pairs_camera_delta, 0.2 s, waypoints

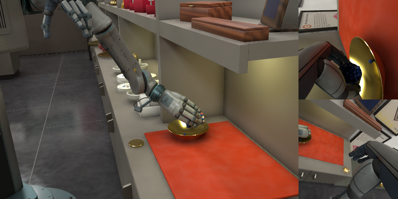R -195 -162 742, 6 94 33, 98 2 -21, 93, tips 15 -10 122, 21 103 119, 4 105 123, -13 105 119, -28 101 98. L 145 74 1058, 76 48 44, -35 -28 90, 43, tips 15 -15 122, 21 -72 123, 4 -73 123, -12 -70 119, -28 -68 108. Camera 946, -6 -94 -33

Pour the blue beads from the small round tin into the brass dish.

R: position x=+0 y=+0 z=+0 | L: position x=+0 y=-1 z=-3 rotation rx=+5.1 ry=+5.2 rz=-3.1 grip=-15 thumb thumb_x=+1 thumb_y=-26 thumb_z=-6 index index_x=+0 index_y=+13 index_z=-2 middle middle_x=+0 middle_y=+8 middle_z=-2 ring ring_x=+0 ring_y=+1 ring_z=+0 little little_x=+0 little_y=+0 little_z=+0
